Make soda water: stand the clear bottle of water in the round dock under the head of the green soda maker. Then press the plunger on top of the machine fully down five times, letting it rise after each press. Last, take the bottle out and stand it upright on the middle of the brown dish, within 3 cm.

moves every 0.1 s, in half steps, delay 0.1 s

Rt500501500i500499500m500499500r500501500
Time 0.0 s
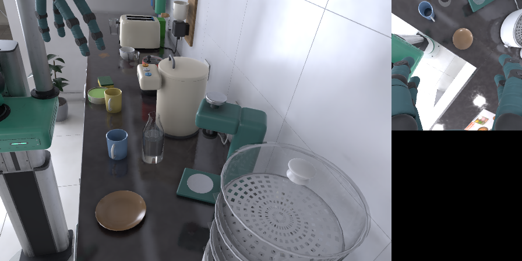C536 R440559401516599502578489438126t518426647i518574647m482574647r482426647e361510427

R507506488496504499500t500511500i500489500m500489500r500511500
R520518471491508498500t500509503i500486504m500486504r500514504
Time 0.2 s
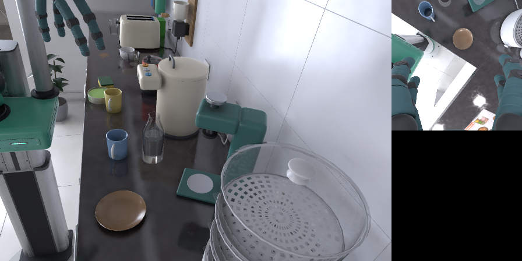C536 R441559400517599501577487437118t518433647i518567647m482567647r482433647e361510427

R535532447483516496500t500503499i500497499m500497499r500503499
R548544425476522493500t500500499i500499499m500499499r500501499
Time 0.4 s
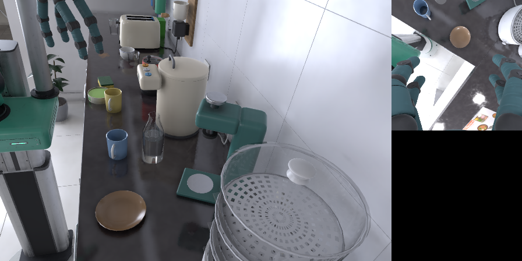C536 R444563394518598494573483434114t518434648i518564648m482564648r482436648e363510426

R558550413471524490500i500501498m500501498r500499498
R561550408469522489500t500503500i500499499m500499499r500501499
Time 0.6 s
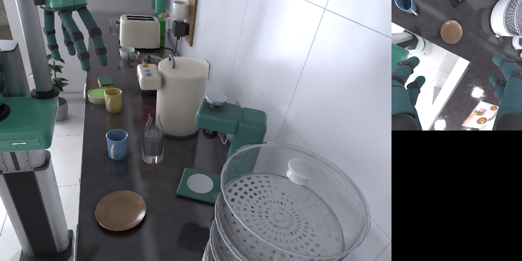C536 R450567385520597484567475431113t518435647i518564647m482564647r482436647e366511424

R565550407468518487500t500512502i500483502m500483502r500517502
R567550409466514485500t500525502i500463501m500463501r500537501
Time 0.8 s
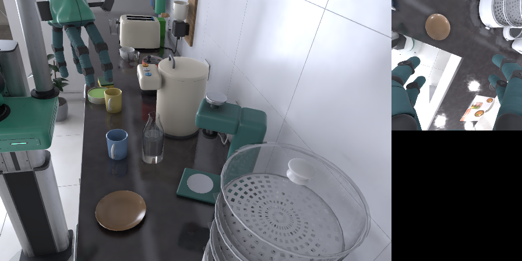C536 R456572377522594473562465430096t518443648i518554648m482554648r482446648e371512423

R572550413467512483500t500498499i500503499m500503499r500497499
R578552418466508479500
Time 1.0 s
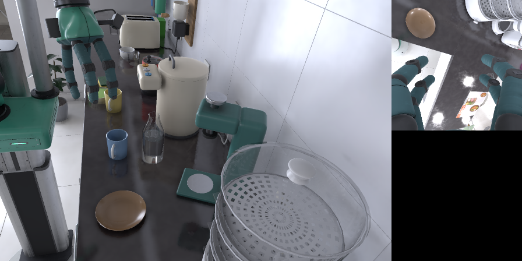C536 R461575370525590465559457431075t518451649i518542649m482542649r482458649e376513421

R584554427470502476500
R588558437472494476500
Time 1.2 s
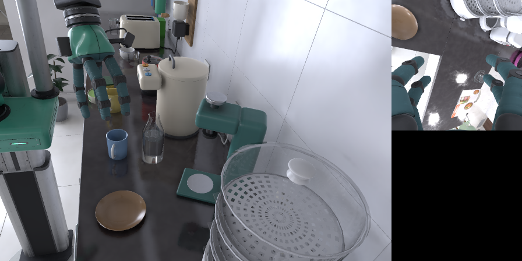C536 R471581361532583454554444437107t518438647i518561647m482561647r482439647e381514419

R594562452478488474500
R598570469482482473500
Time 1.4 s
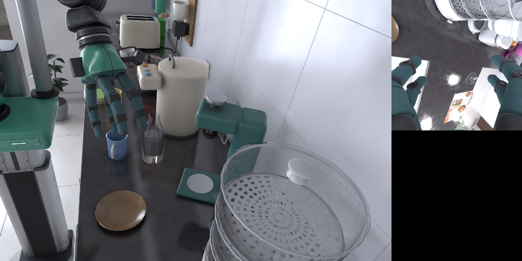C536 R477586357538578451552438441109t518437647i518562647m482562647r482438647e386516416

R595576492490476474500i500501500m500501500r500499500
R590582514496470474500
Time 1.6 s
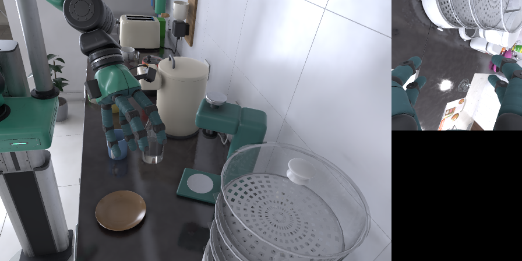C536 R487592356548573450550431448110t518437647i518562647m482562647r482438647e392518414

R579584533505466478500
R571588549512464481500
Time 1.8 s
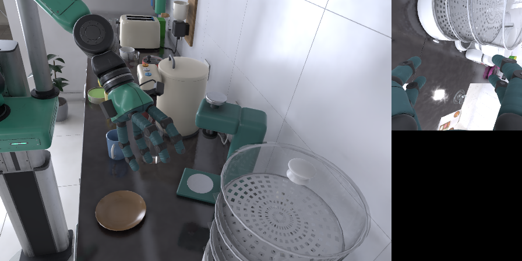C536 R495600359557569456551428452110t518437647i518563647m482563647r482437647e397521411

R554586557517466486500
R538578559518470490500
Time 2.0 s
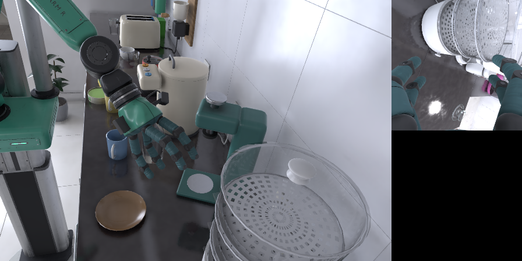C536 R502610366566568469553428455110t518437647i518563647m482563647r482437647e402524409

R526570560519472494500
R518570568524472497500
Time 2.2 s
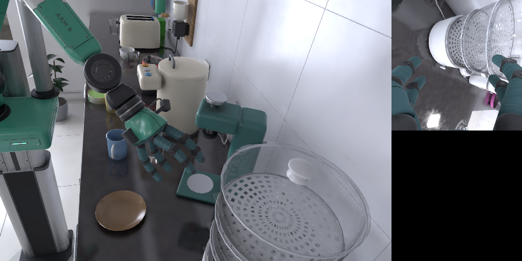C536 R504616371570568479555429455110t518437647i518563647m482563647r482437647e405526408

R510578580529470500500
R501580586533470501500
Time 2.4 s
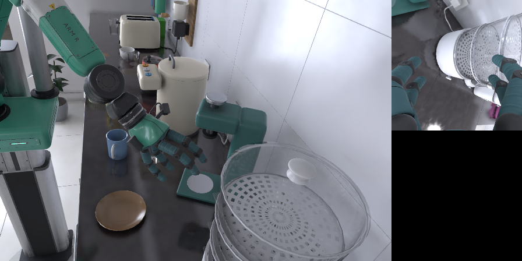C536 R505623379571570492559434454110t518437647i518563647m482563647r482437647e408528406

R494576588533470503500
R483570586534472504500
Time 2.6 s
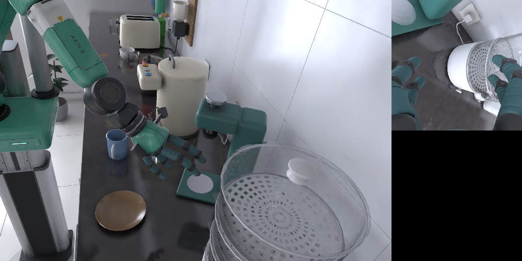C536 R504630388571570506564440453110t518437647i518563647m482563647r482437647e411531405

R475566586535474508500
R468560583535476510500
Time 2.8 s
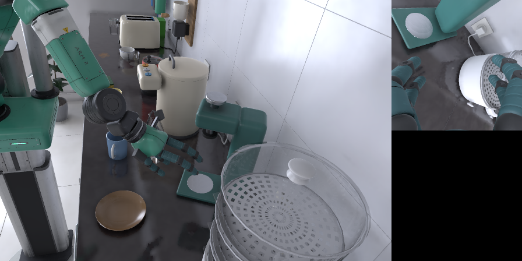C536 R502635394569571516568445452110t518437647i518563647m482563647r482437647e414533404

R462554583536476512500
R455548580534476513500
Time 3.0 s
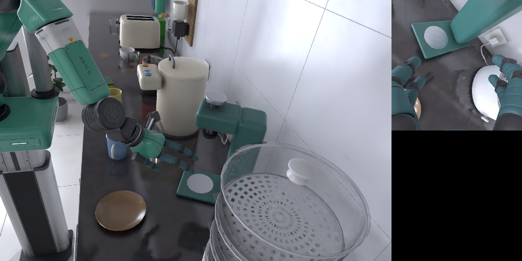C536 R499640402564571529574453452110t518437647i518563647m482563647r482437647e416536402

R451544579534478515500
R448538576535480517500
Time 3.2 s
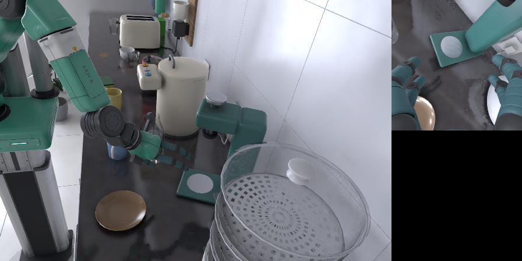C536 R493645412557569544580464453110t518437647i518563647m482563647r482437647e418538401

R445534574535480519500
R440528569533480519500
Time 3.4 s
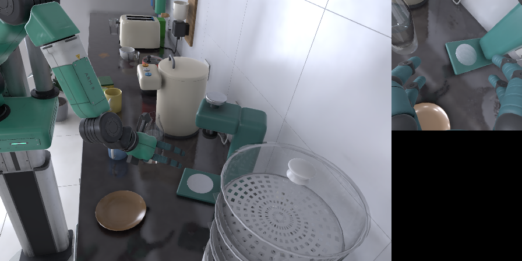C536 R489648418552568552584471454110t518437647i518563647m482563647r482437647e421540400

R437524566534480521500
R436518560532482521500
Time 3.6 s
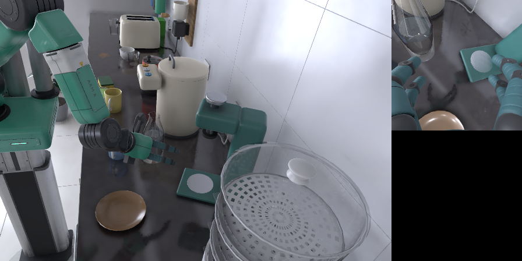C536 R482650424544565562588482457110t518437647i518563647m482563647r482437647e422542399

R442514552529484520500
R452508540524488515500
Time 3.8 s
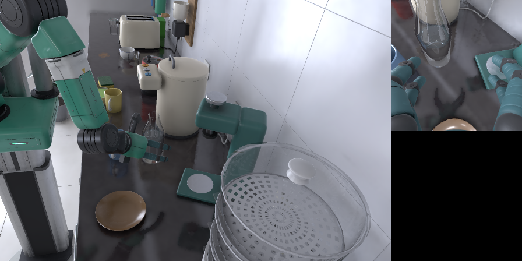C536 R475651431535560572592494461110t518437647i518563647m482563647r482437647e424544398

R466504528517490512500
R481500515
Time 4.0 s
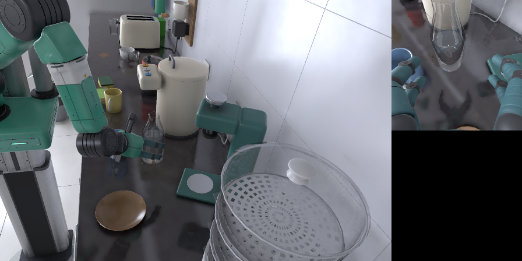C536 R472651433531557576593499463110t518437647i518563647m482563647r482437647e425546398

R493500506
hold
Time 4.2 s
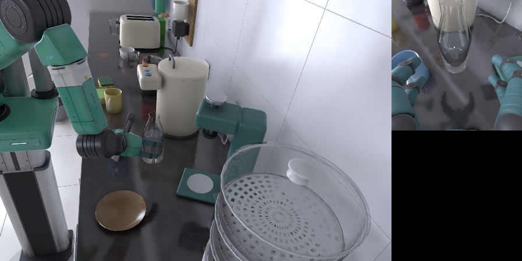C536 R472651434530557577593500464110t518437647i518563647m482563647r482437647e425546398

R500500500502500500500
hold
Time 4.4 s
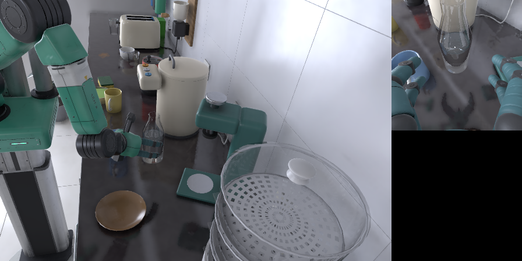C536 R472651434530557577593500464110t518437647i518563647m482563647r482437647e425546398

hold
hold
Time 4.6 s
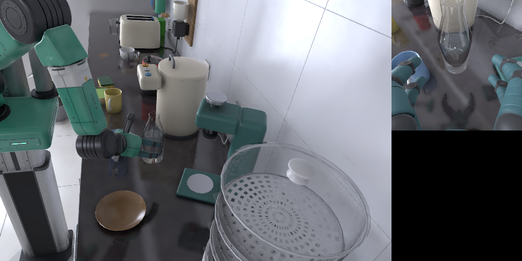C536 R472651434530556577593500464110t518437647i518563647m482563647r482437647e425546397

R505514513t500506500i500495500m500495500r500505500
R509528529
R515542548i500495500m500495500r500505500
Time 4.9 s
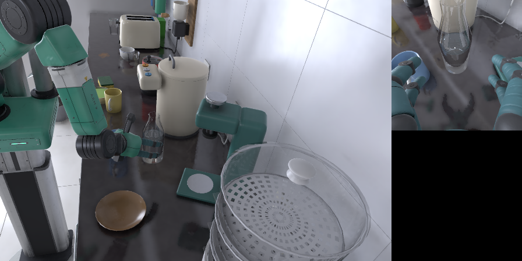C536 R472653435530556577593500464105t518440647i518561647m482561647r482439647e427548399

R517546558t500502500i500496500m500496500r500504500
R518544560
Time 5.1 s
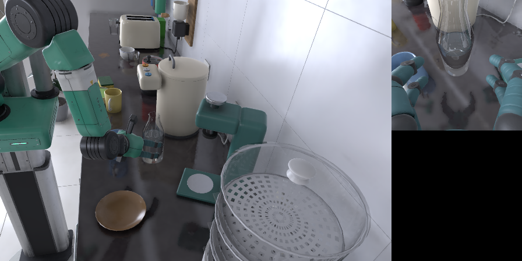C536 R474657439530556577593500464099t518443647i518558646m482558646r482442647e431551401

R518538553t500502500i500498500m500498500r500502500
R520532549t500501501i500495501m500495501r500505501
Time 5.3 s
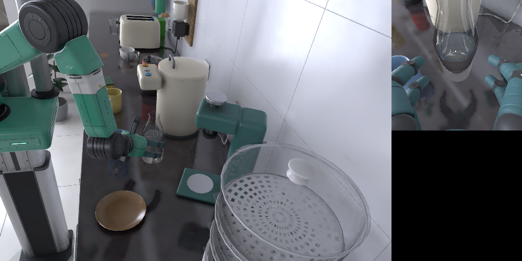C536 R475661445530556577593500464097t518443647i518556646m482556646r482444646e434554405

R519528545t500506501i500487501m500487501r500513501
R516524542t500508500i500495500m500495500r500505500
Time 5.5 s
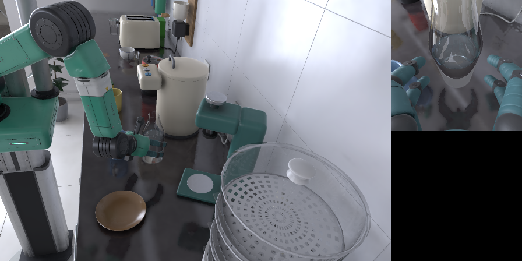C536 R477664451530556577593500464090t518445647i518551647m482551647r482449647e437557408

R512518534t500509499i500497499m500497499r500503499
R506510519t500500499i500496500m500496500r500504500
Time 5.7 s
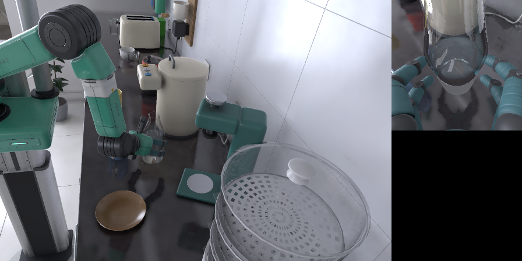C536 R479666454530556577593500464080t518452647i518548647m482548647r482452647e438558410

R504504507t500506500i500483499m500483499r500517499
Rt500501500i500499500m500499500r500501500
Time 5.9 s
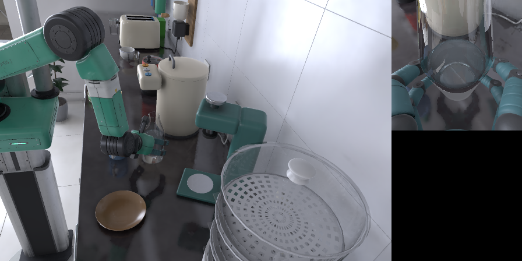C536 R479667455530556577593500464075t518452647i518544647m482544647r482456647e439559411

Rt500504500i500494499m500494499r500506499
R498500500t500508499i500485498m500485498r500517498
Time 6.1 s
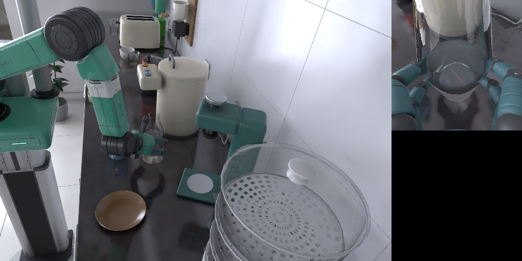C536 R479667455530556577593500464074t518454647i518544647m482544647r482455647e439559411

Rt500516499i500474496m500474496r500527496
Rt500517498i500473495m500472495r500528495
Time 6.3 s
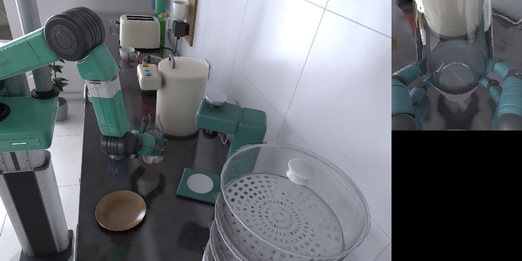C536 R479667455530556577593500464071t518456646i518542646m482543646r482457646e439559411

hold
Rt500515498
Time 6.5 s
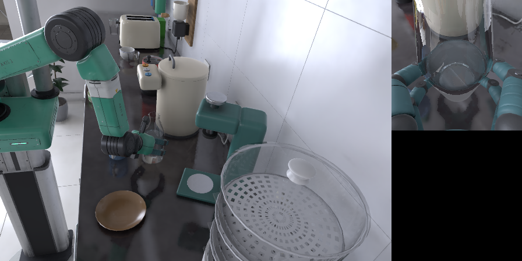C536 R479667455530556577593500464070t518457646i518542646m482542646r482457646e439559411

hold
hold
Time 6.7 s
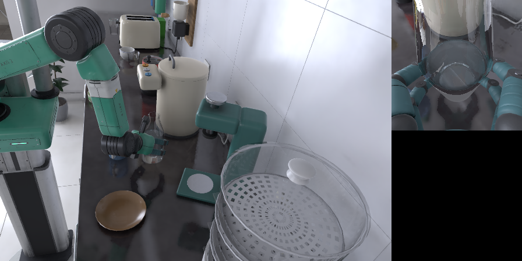C536 R479667455530556577593500464070t518457646i518542646m482542646r482457646e439559411

R500484500498500500500
R504472499498502500500
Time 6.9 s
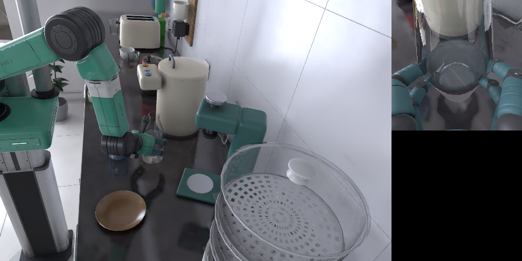C536 R479667455530557577593500464070t518457646i518542646m482542646r482457646e439558411

R513462493498510500500
R523468484500520500500
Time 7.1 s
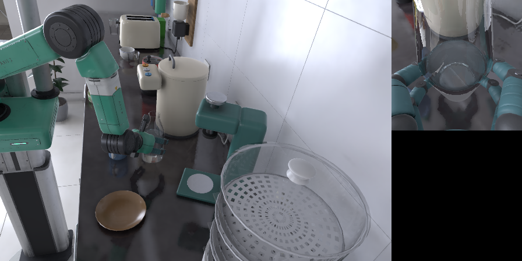C536 R480664455530557576593500463069t518457646i518542646m482542646r482457646e437555412

R535476475500530500500
R540488470500536500500
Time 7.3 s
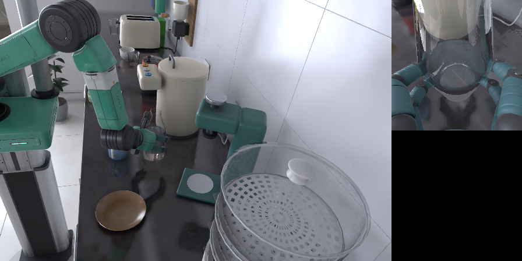C536 R483661453538558573589500454069t518457646i518542646m482542646r482457646e436553412

R544494469500538500500
R546496469500538500500
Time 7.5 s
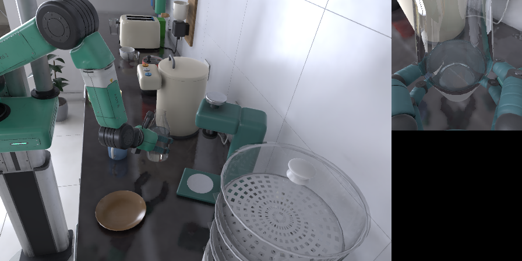C536 R486661450544558569584500446069t518457646i518542646m482542646r482457646e435553412

R544498469500538500500
R542498470500536500500
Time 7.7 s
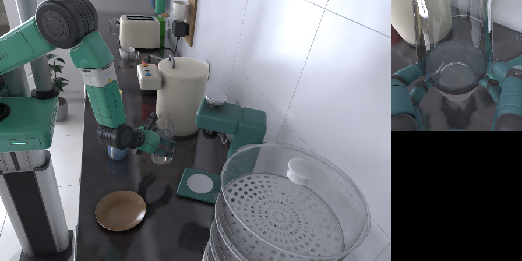C536 R492661447554558561575500434069t518457646i518542646m482542646r482457646e435553413

R533498476500530498500
R527496482500522498500
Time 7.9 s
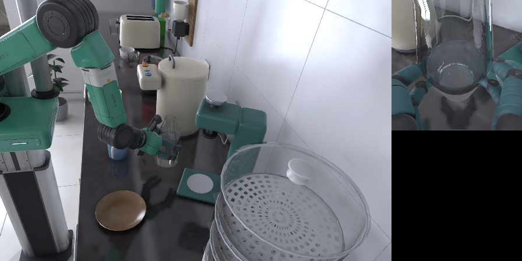C536 R496661444560558555568500426069t518457646i518542646m482542646r482457646e435553414

R514498489500512500500
R505498495500506500500
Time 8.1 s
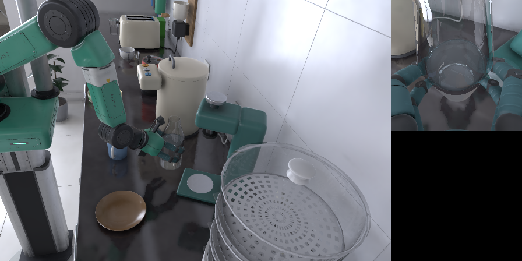C536 R498661443563558553564500423069t518457646i518542646m482542646r482457646e435553414

hold
hold
